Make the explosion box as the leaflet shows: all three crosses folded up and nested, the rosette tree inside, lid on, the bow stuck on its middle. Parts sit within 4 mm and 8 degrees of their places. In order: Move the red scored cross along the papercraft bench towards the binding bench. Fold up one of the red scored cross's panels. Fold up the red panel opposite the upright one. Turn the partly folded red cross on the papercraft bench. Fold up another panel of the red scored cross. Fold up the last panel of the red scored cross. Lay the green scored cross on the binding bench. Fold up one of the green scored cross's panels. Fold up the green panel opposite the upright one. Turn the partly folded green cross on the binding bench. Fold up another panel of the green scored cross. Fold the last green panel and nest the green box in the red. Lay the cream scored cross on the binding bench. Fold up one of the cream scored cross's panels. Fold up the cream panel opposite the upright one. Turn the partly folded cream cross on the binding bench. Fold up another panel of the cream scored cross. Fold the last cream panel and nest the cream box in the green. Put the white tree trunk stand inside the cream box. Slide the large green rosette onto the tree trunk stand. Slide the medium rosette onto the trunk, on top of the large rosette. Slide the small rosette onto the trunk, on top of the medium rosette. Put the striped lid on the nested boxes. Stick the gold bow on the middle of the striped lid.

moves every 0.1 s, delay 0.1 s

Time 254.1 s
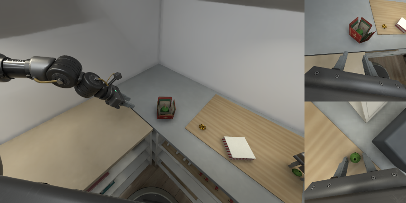C547 R673655284520598504522500402042e666556229 L478609349556577532549500413045e381538313

R500500500500500500497
R499500500500500500497
R499500500500500500497
R500500500500500500497
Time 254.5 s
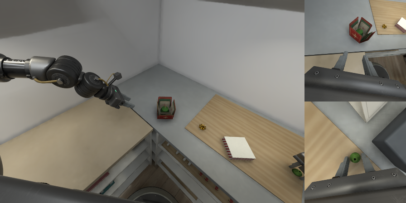C547 R673655284520598504522500402036e666556229 L478609349556577532549500413045e381538313

R500500500500500500497
R500500500500500500497
R500500500500500500497
R500500500500500500497
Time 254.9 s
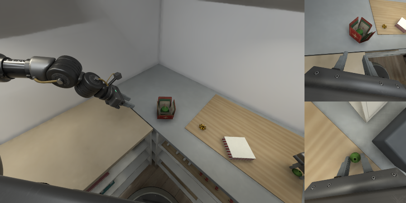C547 R673655284520598504522500402031e666556229 L478609349556577532549500413045e381538313

R500500500500500500497
hold
R500500500500500500497
R500500500500500500497
hold
R500500500501500500497
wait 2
R500494500
